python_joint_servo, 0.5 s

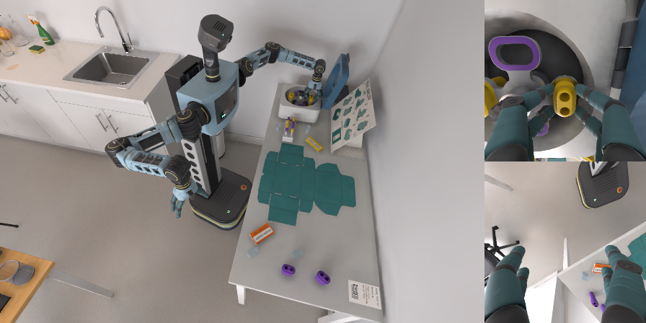R joints 99 128 -81 133 -83 106 115, 218 -471 272, 0 0 -100, 34 94 0, 112, tips 19 -66 131, 19 66 131, -19 66 131, -19 -66 131. L joints 33 84 -44 72 -91 78 -1, 395 606 112, 0 -1 -100, 97 23 0, 26, tips 19 20 131, 19 -22 131, -19 -22 131, -19 21 131. Torso joints 717. Base. Camera 612 -759 1094, -30 54 -79, 88 47 -1
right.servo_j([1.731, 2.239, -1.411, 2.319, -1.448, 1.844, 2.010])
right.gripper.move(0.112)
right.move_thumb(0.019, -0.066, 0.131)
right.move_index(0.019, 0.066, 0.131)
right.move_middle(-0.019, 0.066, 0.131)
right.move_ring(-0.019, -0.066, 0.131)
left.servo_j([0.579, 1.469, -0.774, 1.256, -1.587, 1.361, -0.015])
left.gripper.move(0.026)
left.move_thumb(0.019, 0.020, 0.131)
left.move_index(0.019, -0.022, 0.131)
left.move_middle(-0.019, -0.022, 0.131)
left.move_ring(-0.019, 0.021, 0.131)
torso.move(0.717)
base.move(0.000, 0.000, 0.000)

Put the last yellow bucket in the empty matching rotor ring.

left.servo_j([0.579, 1.467, -0.774, 1.254, -1.587, 1.361, -0.016])
left.gripper.move(0.041)
left.move_thumb(0.019, 0.028, 0.131)
left.move_index(0.019, -0.030, 0.131)
left.move_middle(-0.019, -0.028, 0.131)
left.move_ring(-0.019, 0.028, 0.131)
